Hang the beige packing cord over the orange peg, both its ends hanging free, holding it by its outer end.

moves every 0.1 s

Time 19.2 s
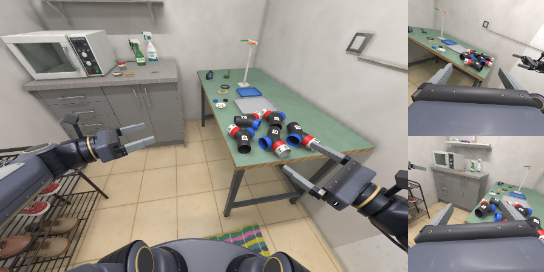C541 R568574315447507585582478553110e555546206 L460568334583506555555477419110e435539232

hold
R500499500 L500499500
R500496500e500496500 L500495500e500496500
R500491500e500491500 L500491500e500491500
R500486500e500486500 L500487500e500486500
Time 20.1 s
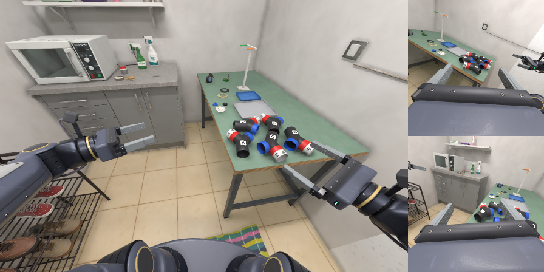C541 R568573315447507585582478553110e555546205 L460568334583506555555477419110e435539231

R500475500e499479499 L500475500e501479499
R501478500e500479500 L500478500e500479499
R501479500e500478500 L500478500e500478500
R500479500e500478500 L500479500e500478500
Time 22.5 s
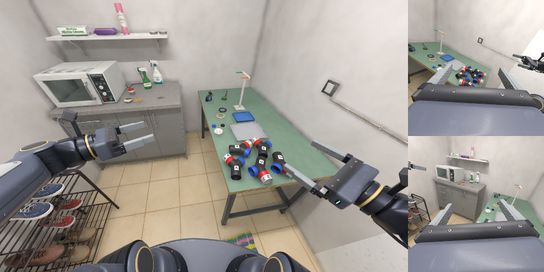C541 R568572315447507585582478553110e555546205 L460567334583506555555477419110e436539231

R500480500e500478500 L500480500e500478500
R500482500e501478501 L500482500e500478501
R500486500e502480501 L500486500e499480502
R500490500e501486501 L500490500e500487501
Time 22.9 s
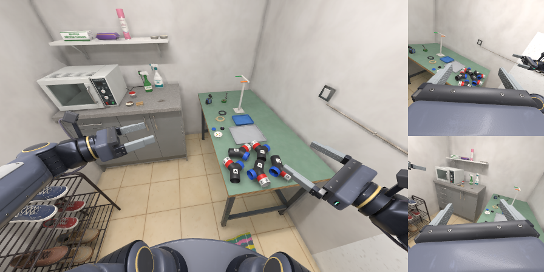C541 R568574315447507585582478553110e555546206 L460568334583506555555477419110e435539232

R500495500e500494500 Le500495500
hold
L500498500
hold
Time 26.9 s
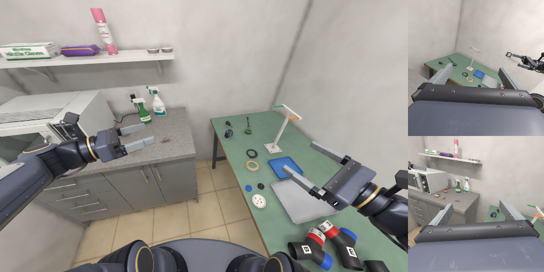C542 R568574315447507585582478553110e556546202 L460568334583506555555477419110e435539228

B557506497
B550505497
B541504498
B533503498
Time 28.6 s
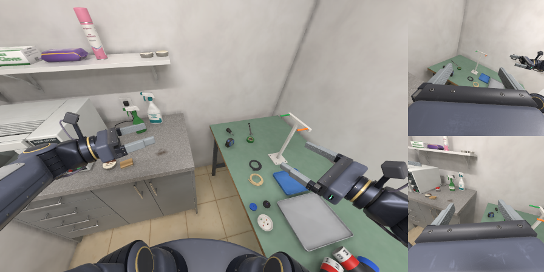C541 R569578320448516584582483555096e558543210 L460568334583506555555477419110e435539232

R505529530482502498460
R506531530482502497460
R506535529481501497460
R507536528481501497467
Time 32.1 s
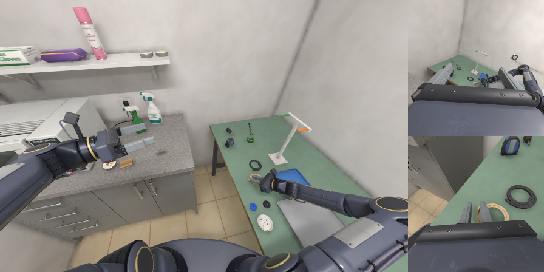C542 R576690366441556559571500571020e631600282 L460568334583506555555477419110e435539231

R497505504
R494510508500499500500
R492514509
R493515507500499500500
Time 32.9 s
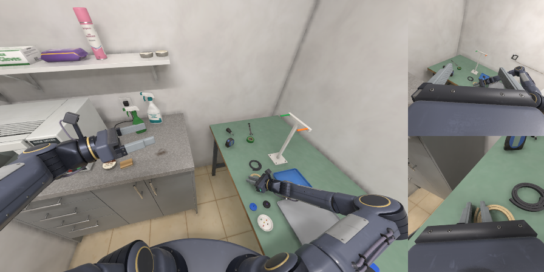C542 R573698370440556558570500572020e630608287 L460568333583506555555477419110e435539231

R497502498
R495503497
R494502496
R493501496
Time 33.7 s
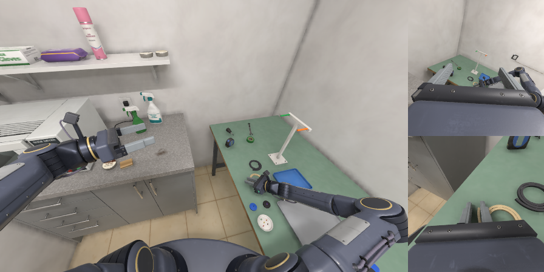C542 R570699368440556558570500572020e630610286 L460569333583506555555477419110e435539231

R503500493
R504500493
hold
R502500497500500500480
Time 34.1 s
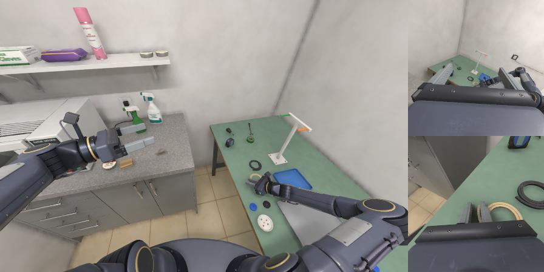C542 R571699366440555558569500572020e631610285 L460568333583506555555477419110e435539231

hold
hold
hold
hold
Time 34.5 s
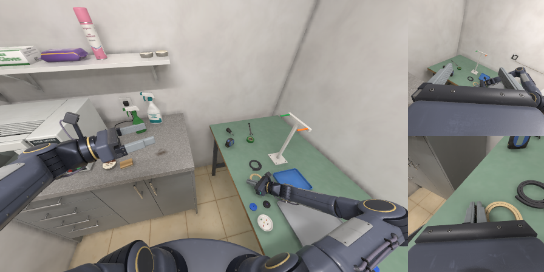C542 R571699366440555558569500572004e631610285 L460568334583506555555477419110e435539231

hold
hold
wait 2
R500501499e495493509
Re491485515
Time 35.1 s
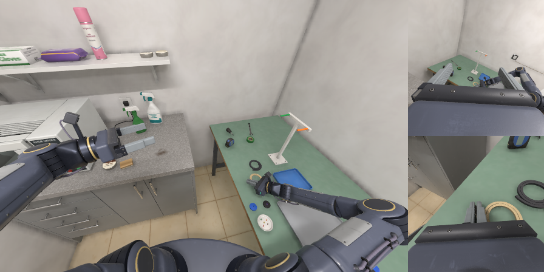C542 R571699366440555558569500572004e630609286 L460568334583506555555477419110e435539231

Re488482519
R500501499499500499500e487482519
Re484481522
Re481481524
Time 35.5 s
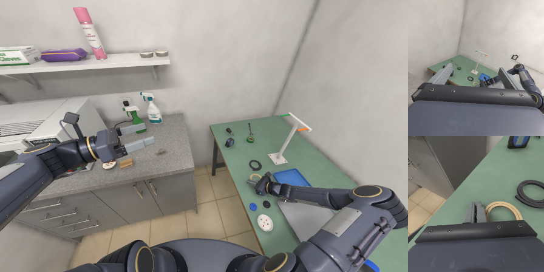C542 R571699366440555558569500572004e625602293 L460568334583506555555477419110e435539231

Re478482526
Re476483526
R499501499e474485527
Re471486528
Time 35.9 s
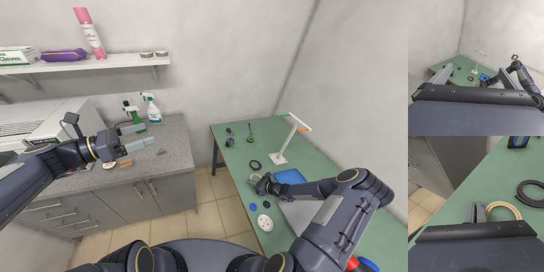C542 R571699366440555558569500572004e616595303 L460568334583506555555477420110e435539231

Re469489528
Re467491527
Re464494528
Re463497527
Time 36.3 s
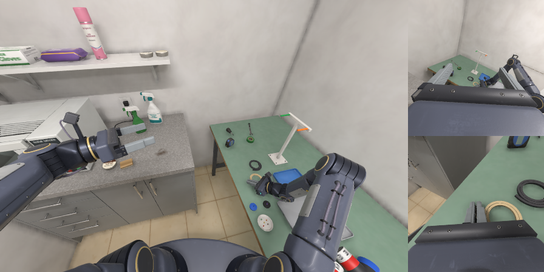C542 R572699366440556558569500572004e604591314 L460568334583506555555477420110e435539231

R499501500e460500527
Re460503525
Re460506523
Re458510522
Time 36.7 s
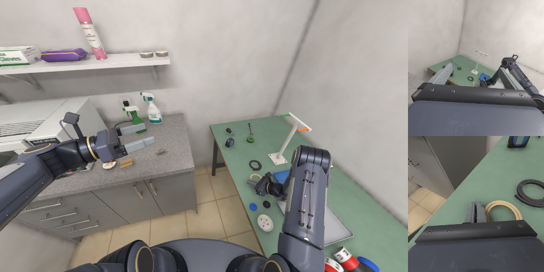C542 R572699366440556558569500572004e588591323 L460569334583506555555477420110e435539231

Re458512520
R498498501500500500500e462512516
R499488501501500501500e477500507
R500474501503501502500e491486498
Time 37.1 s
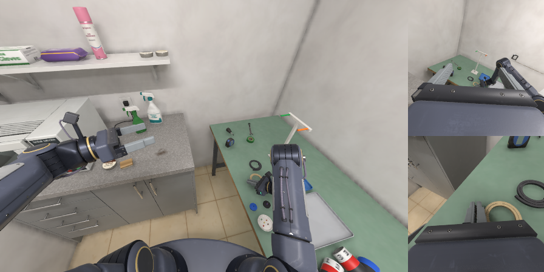C542 R572698366440555557569500572004e574594329 L460568333583506555555477420110e435539231

R503458501504503504500e499470490
R503448501505504505500e500462485
R505444502505505504500e500458481
R506443503505506504500e498458478
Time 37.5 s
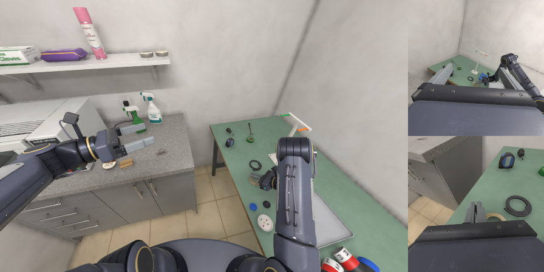C542 R573678367441548564573500568004e574580323 L460568333583506555555477419110e435539231

R507441503504507504500e497456474
R506443503503508504500e495457471
R508442504503511503500e492456466
R509442505503513501500e489456460
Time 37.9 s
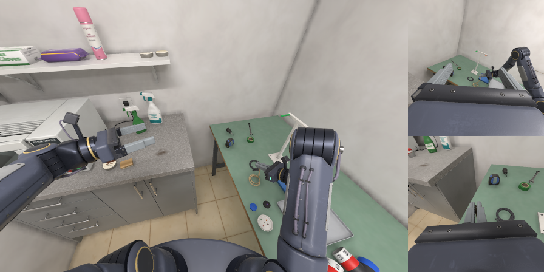C542 R576657368446543572580500560004e571561311 L460569333583506555555477419110e435539231

R509441505502515501500e487456453
R509441504501516501500e487457446
R509440504501517500500e489460438
R508441504500517499500e495465432
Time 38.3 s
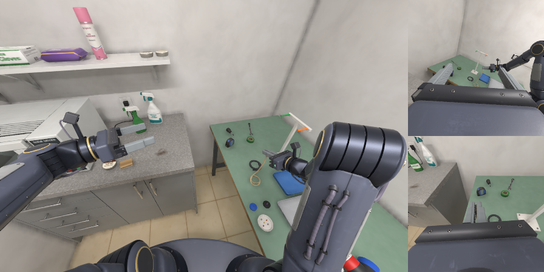C542 R580629371465541584592500538004e567543289 L460568333584506555554477419110e435539231

R507442503500518500500e504473427
R506441502500518500500
R505444501500518500500
R505445501500518500500
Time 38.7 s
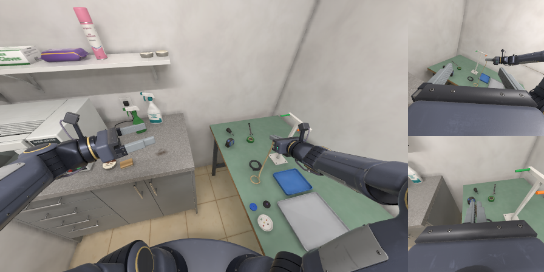C542 R582609372484541590599500517004e574535258 L460569334584506555554477419110e435539232

R505446501499518500500
R505445500499518499500
R504443499498518499500
R503440499499518500500
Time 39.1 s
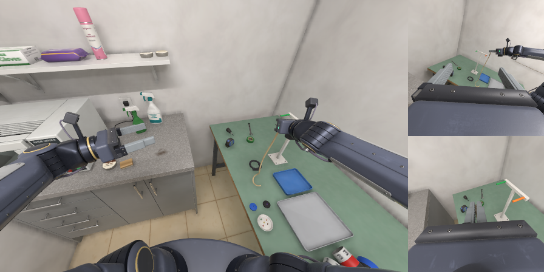C542 R584583372511542590599500488004e592542244 L460568334583506555554477419110e435539232

R501440499500516500500
R503442501501514499500
R507451506502513499500
R512460512502512499500
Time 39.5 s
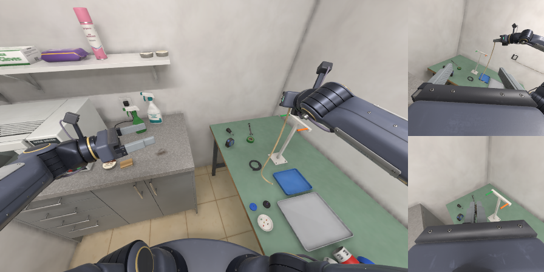C541 R586560373529542586595500468004e588540247 L460568334583506555555477419110e435539232

R517474517501511499500
R520486519500510499500
R522494519500509499500
R524498519501507500500
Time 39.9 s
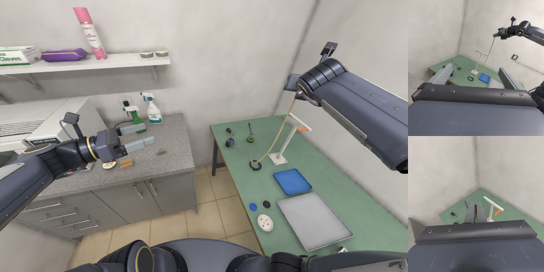C542 R594552381542541581589499454004e573535255 L460568334583506555555477420110e435539231

R530499522501505500500
R536499525500504500500
R542499526500503500500
R543499523501503500500
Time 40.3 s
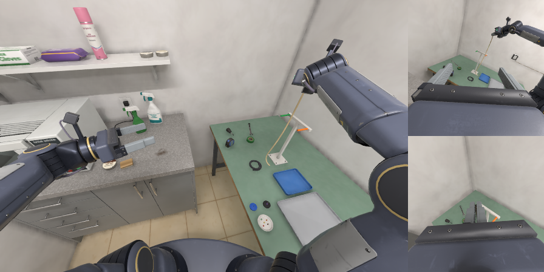C542 R608552391547541578586500449004e567536269 L460569333583506555555477420110e435539231

R541499517e513510527
R537499511500502499500e519510519
R534498507e519509515
R530498506501501500500e517508513
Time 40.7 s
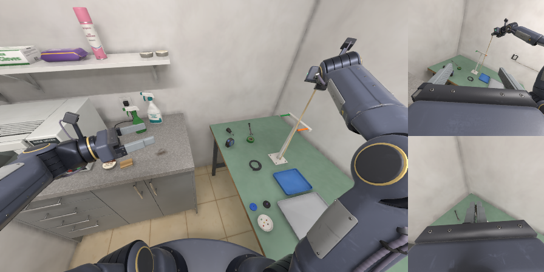C542 R624552398549541577584499446004e573540278 L460568333583506555555477419110e435539231

R527499505e516509511
R525499502e515508508
R520499497e514505502
R514498492e512502496
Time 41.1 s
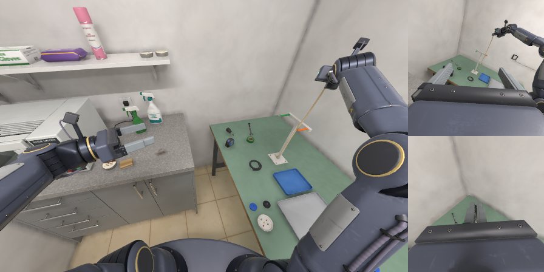C542 R634553399549541577584500446004e579543281 L460568333583506555555477419110e435539231

R509498490e508500493
R504499492e506499494
R501499495
hold
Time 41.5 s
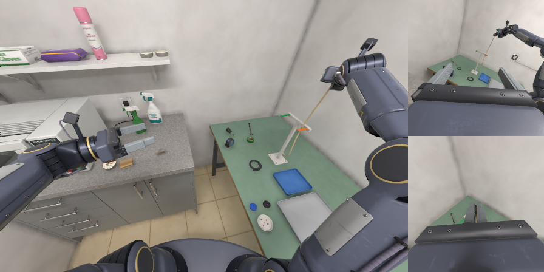C542 R637552397550540577584500446004e582543279 L460568333583506555555477419110e435539231

hold
hold
hold
hold
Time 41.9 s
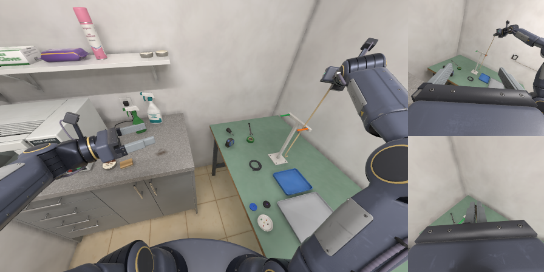C542 R637552397550540577584500446004e582543279 L460569334583506555555477419110e435539231

hold
hold
hold
hold
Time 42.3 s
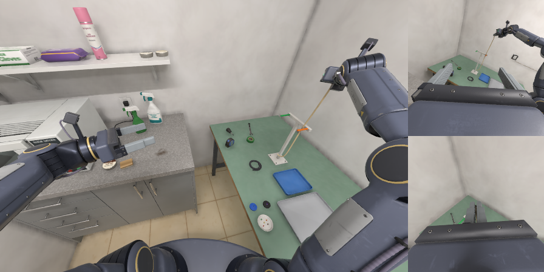C542 R637552397550540577584500446004e582543279 L460569333583506555555477419110e435539231

hold
R502500488500502500500
R505502476500505500500
R509506462500507500500
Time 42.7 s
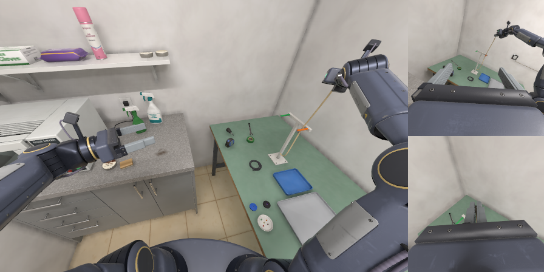C542 R638553392552540575582500443004e581541275 L460569333583506555555477419110e435539231

R511514454499509500500
R511524452499510501500
R511532455499510501500
R510538459499510501500
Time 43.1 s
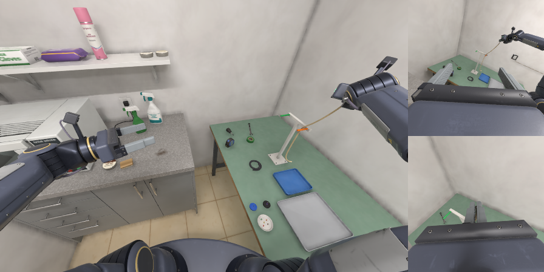C542 R643562374561541567574500433004e581538260 L460569334583506555555477419110e435539232

R509542463498509502500
R508547467497508503500
R508549471497508503500
R506551476497507504500
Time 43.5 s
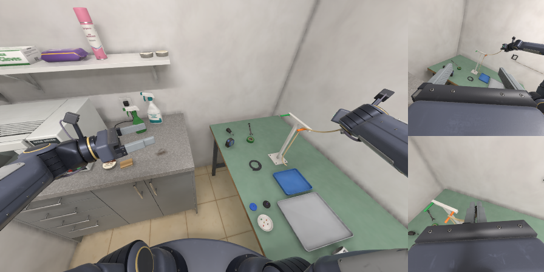C541 R647582360568545558565500424004e582538253 L460568334583506555555477419110e435539232

R504553481497505504500
R503554485496504504500
R503556488496503504500
R502555492497501504500
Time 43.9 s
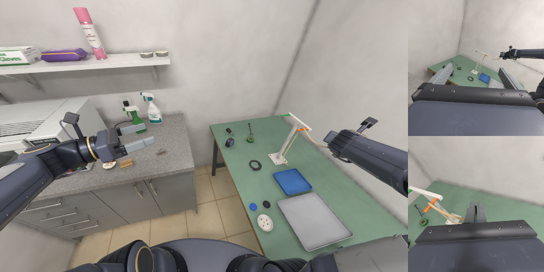C542 R648604354568552551560499420004e582538259 L460568334583506555555477419110e435539231

R501557496498500504500
R499556500498499503500
R498556504498498503500
R497555508499496502500
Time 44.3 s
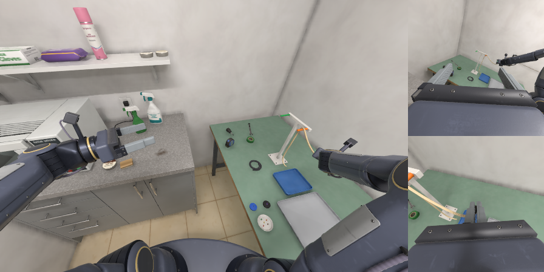C542 R648629354565557551562499421004e583542274 L460568333583506555555477420110e435539231

R496553512500495501500
R494552518500494501500
R494548524500493500500
R492546530500491500500
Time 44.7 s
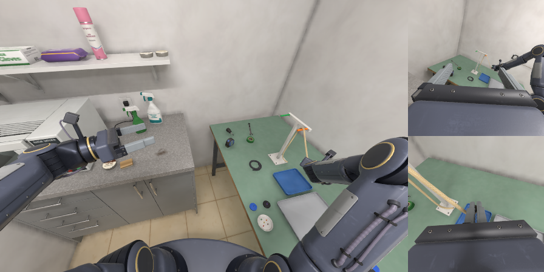C542 R646650361560558555568499426004e592552288 L460568333583506555555477420110e435539231

R490543534501490500500e526536527
R490534538501490500500e522534523
R490526539501490500500e518531518
R490515537500491500500e511524515
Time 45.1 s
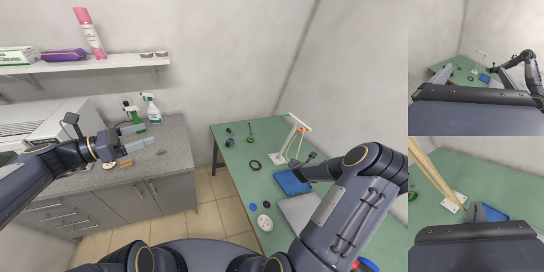C542 R642666376552558563577500437004e601566299 L460569333583506555555477420110e435539231

R491508532500493500500
R493501524501495499500
R495500514501497499500
R497499507
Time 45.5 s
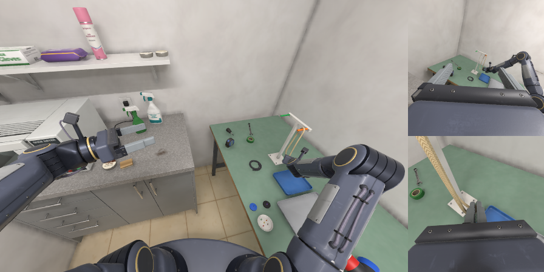C542 R640669386547557567582500442004e602572303 L460569333583506555555477420110e435539231

R499498502500499500500
R500498500
hold
hold
